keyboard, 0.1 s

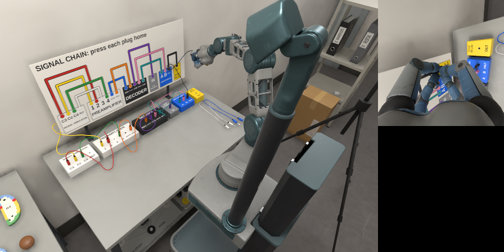R 84 680 1249, -42 69 60, -32 51 -80, 9, tips 0 -17 155, 7 0 152, 0 11 152, -18 0 156. Base. Camera 965, 4 70 72, 100 -6 0

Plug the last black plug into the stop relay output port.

> d3 f27 x9
